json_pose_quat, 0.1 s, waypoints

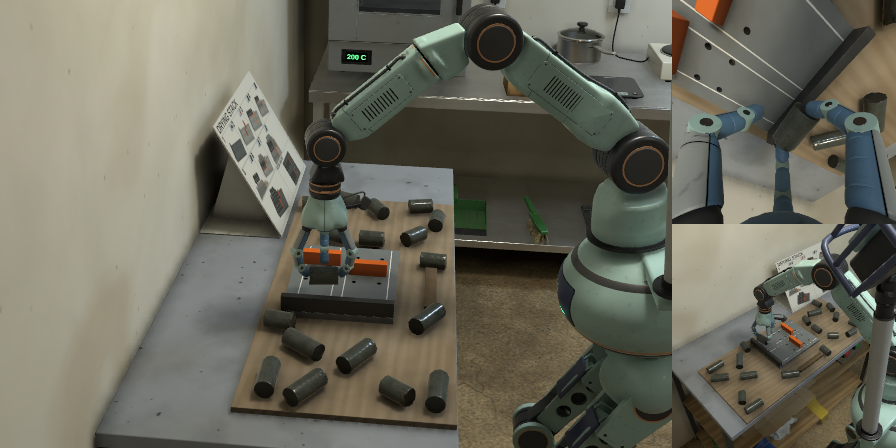R 546 133 113, -1 5 -100, -11 99 5, 57, tips 0 -34 145, 33 17 146, -34 17 146. Base. Camera 374 1714 993, 9 -89 -44, -99 -10 2
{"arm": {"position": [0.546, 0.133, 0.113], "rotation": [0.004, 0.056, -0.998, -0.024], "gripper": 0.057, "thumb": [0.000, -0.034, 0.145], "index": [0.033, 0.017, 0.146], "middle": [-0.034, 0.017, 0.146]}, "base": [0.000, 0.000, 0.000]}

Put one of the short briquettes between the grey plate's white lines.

{"arm": {"position": [0.569, 0.111, 0.097], "rotation": [-0.001, 0.003, -0.999, -0.033], "gripper": 0.043, "index": [0.027, 0.016, 0.145], "middle": [-0.028, 0.016, 0.145]}}
